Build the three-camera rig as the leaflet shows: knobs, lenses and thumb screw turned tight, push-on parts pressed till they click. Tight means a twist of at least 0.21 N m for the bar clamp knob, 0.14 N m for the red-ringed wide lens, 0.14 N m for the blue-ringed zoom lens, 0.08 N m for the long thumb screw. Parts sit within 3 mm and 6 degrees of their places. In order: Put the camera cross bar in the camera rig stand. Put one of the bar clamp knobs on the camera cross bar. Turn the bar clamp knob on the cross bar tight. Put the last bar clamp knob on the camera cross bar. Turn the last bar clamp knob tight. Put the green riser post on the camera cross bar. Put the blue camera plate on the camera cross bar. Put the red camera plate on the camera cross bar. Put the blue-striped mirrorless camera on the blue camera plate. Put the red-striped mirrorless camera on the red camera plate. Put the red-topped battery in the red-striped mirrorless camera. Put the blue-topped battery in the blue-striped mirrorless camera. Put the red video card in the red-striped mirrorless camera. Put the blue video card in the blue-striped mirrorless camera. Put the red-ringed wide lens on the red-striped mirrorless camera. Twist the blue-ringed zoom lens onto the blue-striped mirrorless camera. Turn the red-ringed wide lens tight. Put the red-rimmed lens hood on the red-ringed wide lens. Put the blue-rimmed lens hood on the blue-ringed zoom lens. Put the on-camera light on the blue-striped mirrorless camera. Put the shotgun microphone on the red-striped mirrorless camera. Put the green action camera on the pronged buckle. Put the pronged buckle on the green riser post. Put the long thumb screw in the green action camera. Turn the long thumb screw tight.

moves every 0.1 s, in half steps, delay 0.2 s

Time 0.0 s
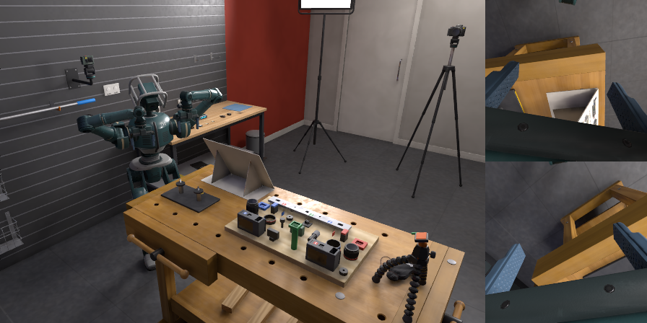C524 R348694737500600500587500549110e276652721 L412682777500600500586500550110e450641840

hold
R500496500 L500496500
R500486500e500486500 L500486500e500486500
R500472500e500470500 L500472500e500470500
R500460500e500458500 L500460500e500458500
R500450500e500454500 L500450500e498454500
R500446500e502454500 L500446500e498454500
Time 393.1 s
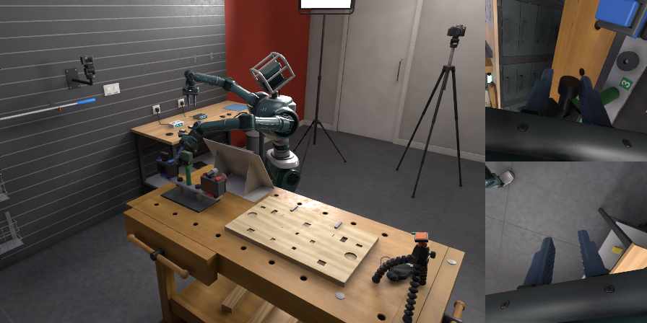C524 R407665863500600501400500509030e472632890 L413690678453564439539577550031e503638678

L483530481
L482514477
L486492484
L502472502e506478503
L517470519e508474501
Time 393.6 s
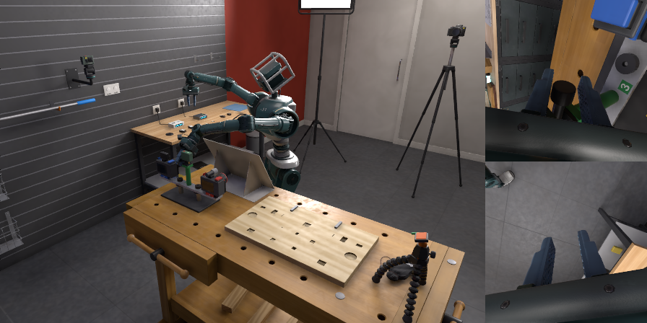C524 R406665863500600501400500509030e472632890 L411694675454564439539577551031e502640678

L518484523
L514506516
L498526498
L485530479
L482516475
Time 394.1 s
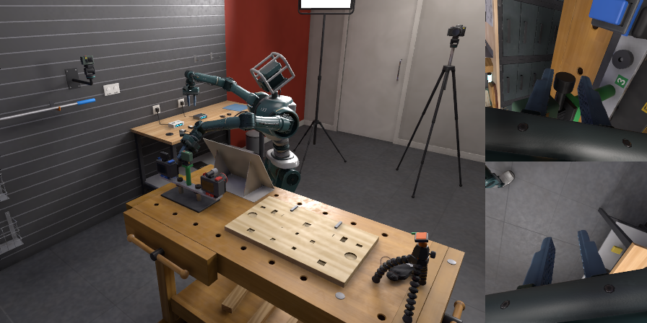C524 R407664863500600500400500509030e472632890 L414692679453564439539577550032e503637679

L486492484
L501472504
L515468521
L515478521
L510494514
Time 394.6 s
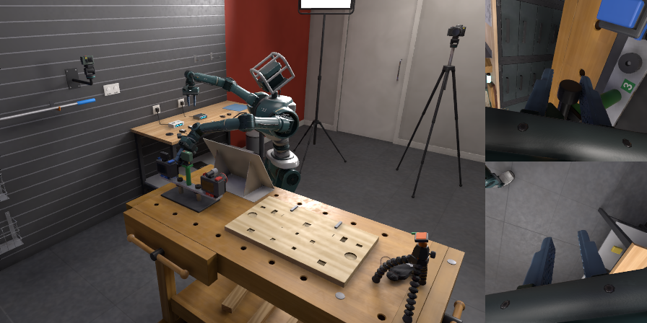C524 R406665863500600501400500509030e472632890 L412692676454564439540577551032e502639679

hold
L502504500
hold
L500502500
hold
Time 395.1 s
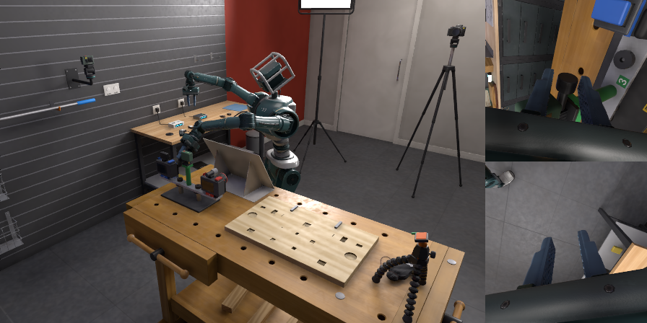C524 R407665863500600501400500509030e472632890 L413691678453564439539577551031e503637678

L503506505
L503512505
L495520491
L483526479
L482516475
L486494484
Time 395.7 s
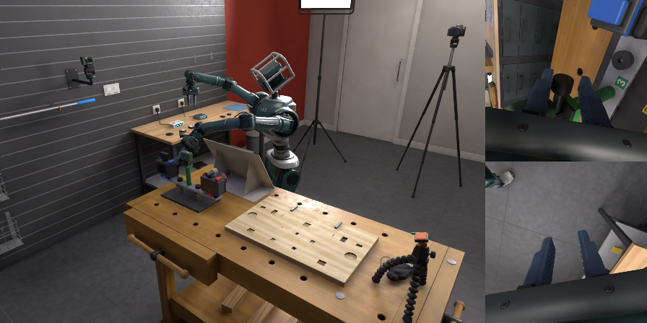C524 R407665863500600500400500509030e472632890 L413693677453563439539577550032e503638678

L502474502
L515470521
L518484523
L512506516
L498526498
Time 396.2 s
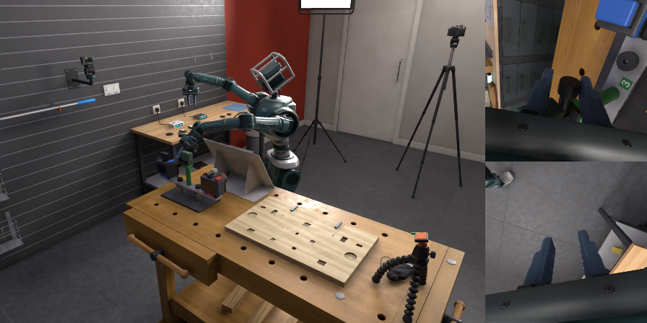C524 R407665863500600501400500509030e472632890 L413691677453564439539577551032e503638678

L485532481
L482514475
L487492482
L502474502
L517472521
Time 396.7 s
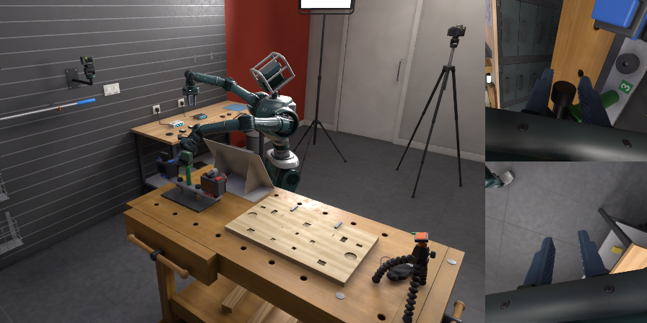C524 R406665863500600501400500509030e472632890 L411694675454564439539577550031e502640679

L518484523
L514506516
L498526498
L485532481
L482514477
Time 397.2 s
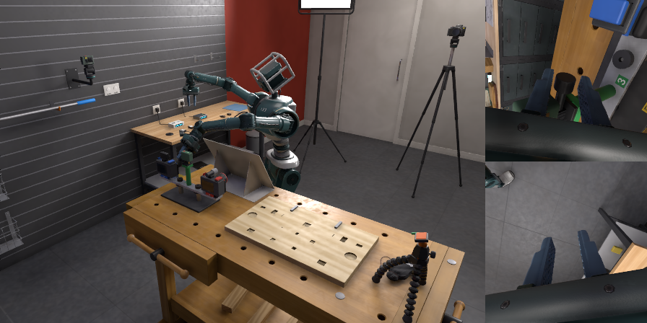C524 R407664863500600500400500509030e472632890 L414692678453564439539577550032e503638678

L486492484
L502474502
L517472519
L518484523e506482499
L514506516e500492502
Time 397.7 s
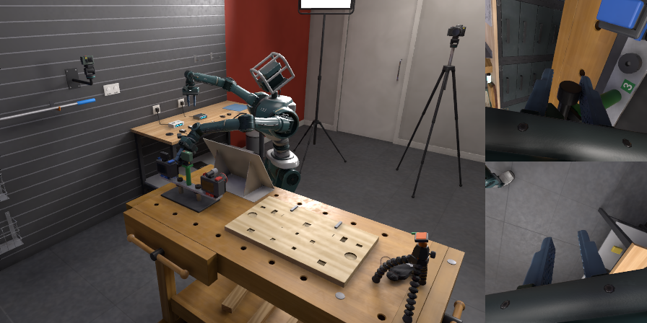C524 R406665863500600501400500509030e472632890 L412692676454564439539577551032e502639678

L498526500
L485532481
L483520477
L492504487500500500500
L502486500491500507500
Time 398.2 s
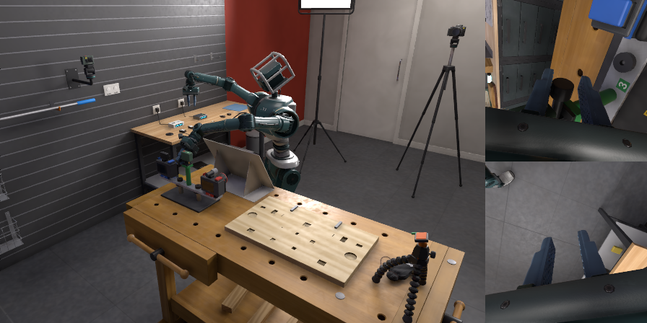C524 R407665863500600501400500509030e472632890 L412694676453564439539577550032e502639679

L508478511484500514493
L508486513488500512500
L503494507495500505493
hold
L500500500500500500493
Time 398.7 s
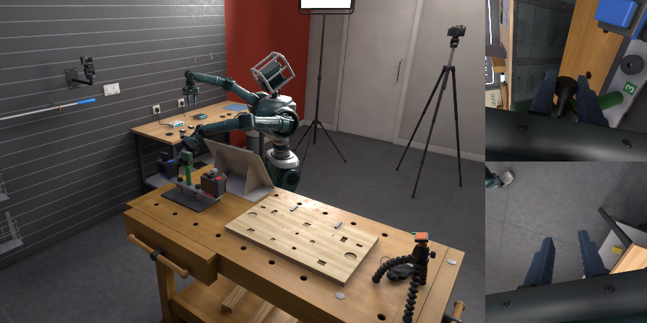C524 R407665863500600501400500509030e472632890 L412692677449555434533583544023e502638679

hold
L500500500500500498493
L500500498505500495504
L500500500512500490500
L502502500521500483500
L502502500528500476500
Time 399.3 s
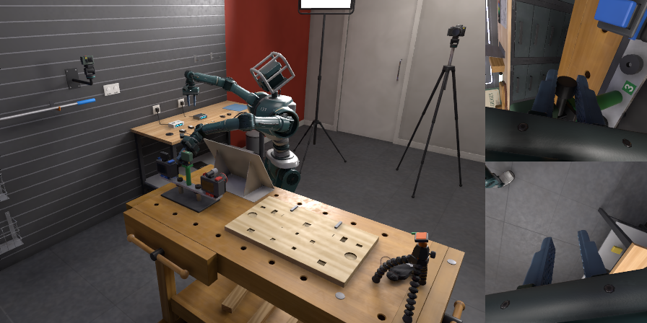C524 R407665863500600501400500509030e472632890 L412692677450558435535581546023e502638679

L502502502533500473500
L502502502533502473500
L502502500524502480500
L502500500516500486500
L502500500510500491500
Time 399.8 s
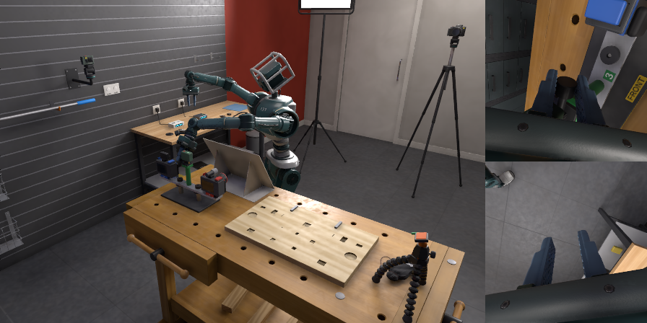C524 R407665863500600501400500509030e472632890 L413693677465581454549558565023e502639679

hold
hold
L500498500500500498510
L500498500500500498508
hold
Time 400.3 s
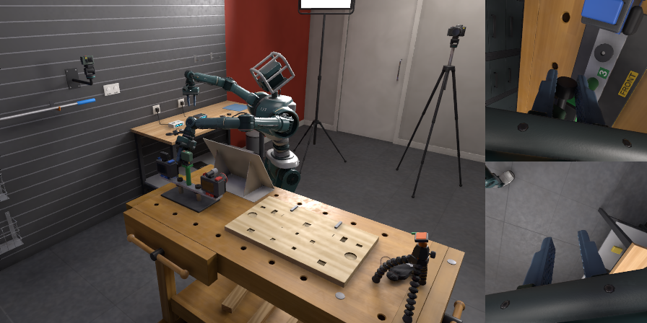C524 R407665863500600501400500509030e472632890 L413693677468585458552552568023e502639679

hold
L502502500500500500500
hold
L500500500
hold
hold
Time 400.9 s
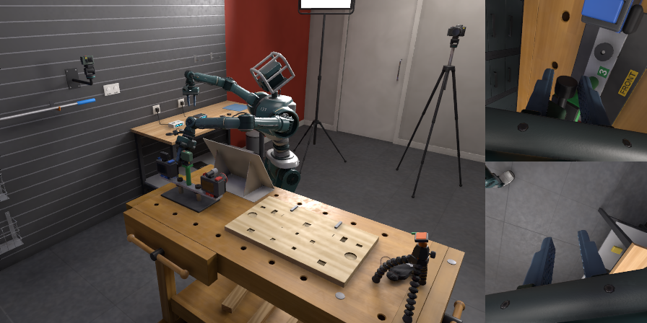C524 R407665863500600501400500509030e472632890 L413693677469585458552552568031e502639679

L503498505470500521500
L507498507447500542500
L498510500458502536500
L484520483
L482514477
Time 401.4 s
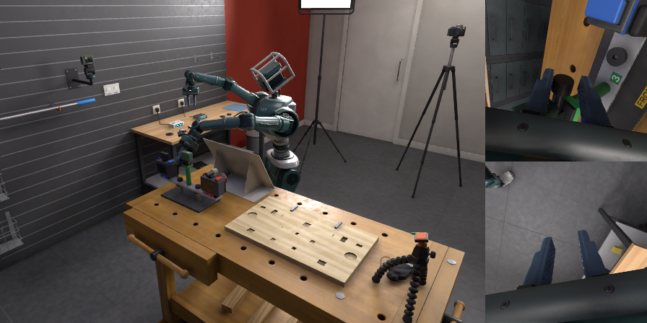C524 R407665863500600501400500509030e472632890 L413692678455566440541575552031e503637678

L487496480
L502476502500500500500
L517470521
L520482526
L514504516
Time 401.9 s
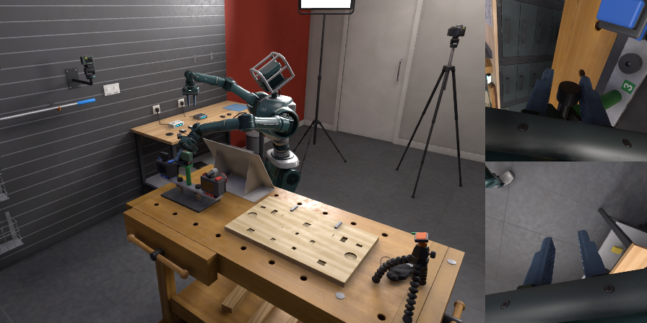C524 R406665863500600501400500509030e472632890 L412692676453564439539577550031e503638678

L498524498
L485532479
L485520479
L492504487500500500500
L500488500491500507500
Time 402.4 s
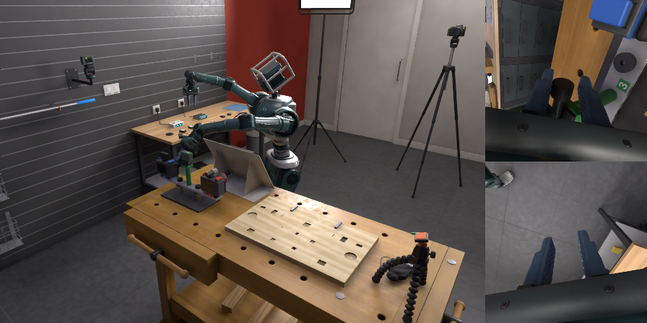C524 R407665863500600500400500509030e472632890 L412694676453563439539577550031e502639678

L508480511484500514493
L508486513488500510500e499488506
L503494505495500503493
hold
L500498500500500500500
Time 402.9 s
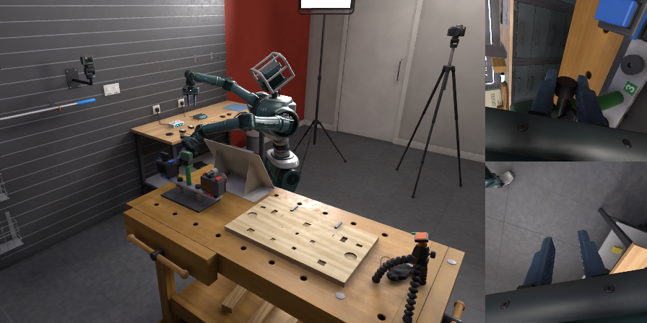C524 R407665863500600501400500509030e472632890 L412692677449556434534583544023e502638679

L500498500505500497493
L502500500512500490504
L502502502521500481500
L502502502530500477500
L502502502533500473500
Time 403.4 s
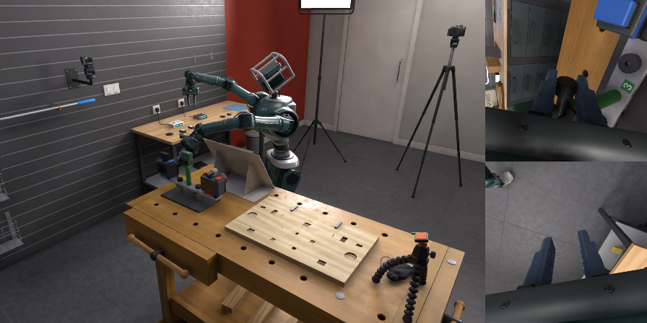C524 R407665863500600501400500509030e472632890 L412692677453564439539577550023e503637679

L503502505533500473500
L504500503526500478500
L502500502518500487500
L500500500509500493500
hold
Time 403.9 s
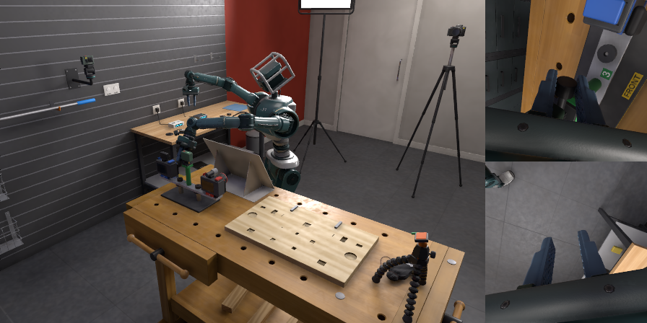C524 R407665863500600501400500509030e472632890 L413693677467583456551555566023e502638679

hold
L500500500500500498510
L500500500500500498508
hold
hold
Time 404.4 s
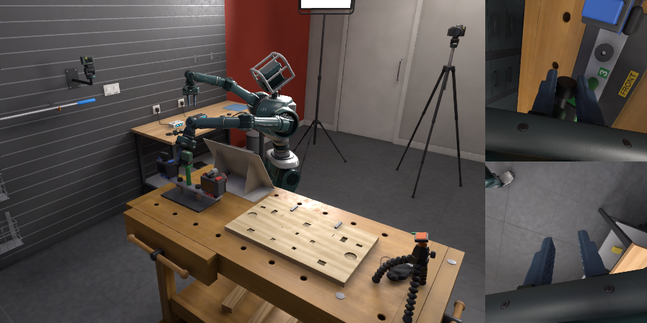C524 R407665863500600501400500509030e472632890 L413693677469585458552553568027e501639680

hold
hold
L505486507500500500511
L512470514
L520446526
L525426532
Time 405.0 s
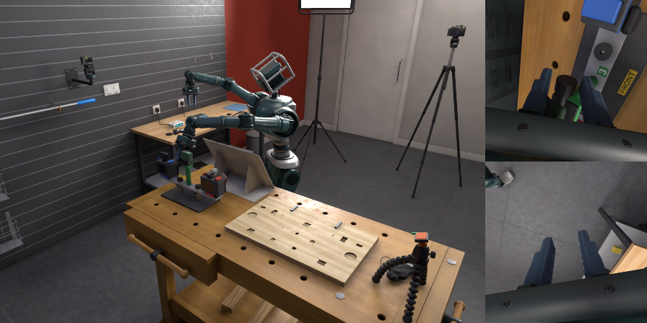C524 R406665863500600501400500509030e472632890 L413691678469585458552552568040e501638680

L528410537
L529408535
L524422528
L517444521e511468510
L508472511
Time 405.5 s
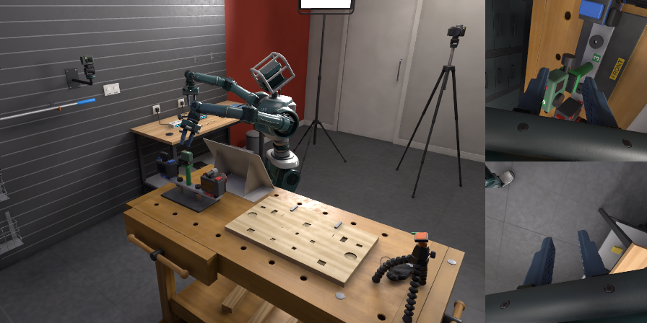C524 R407665863500600501400500509030e472632890 L420669687468585458551553568042e506627680

hold
L500500500
hold
hold
hold
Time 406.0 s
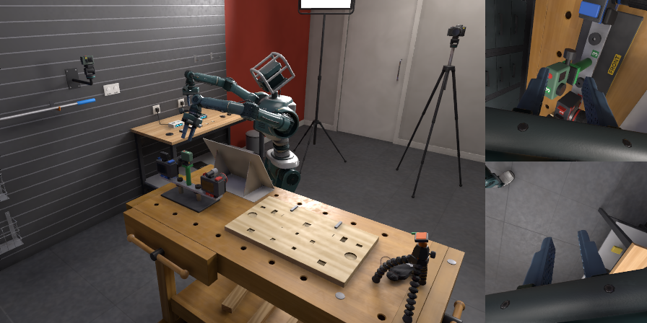C524 R407665863500600501400500509030e472632890 L422665689469585458552552568042e506625681

hold
hold
hold
hold
hold
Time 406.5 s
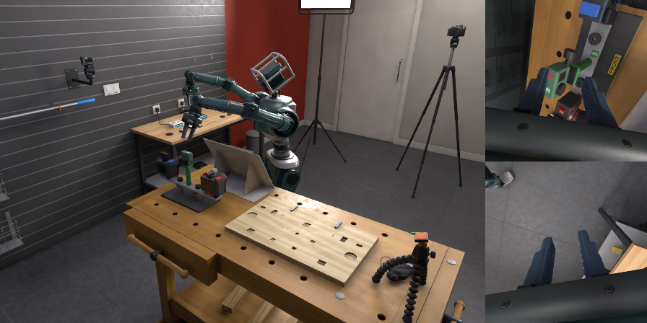C524 R407665863500600501400500509030e472632890 L422665689469585458552552568042e506625681

done
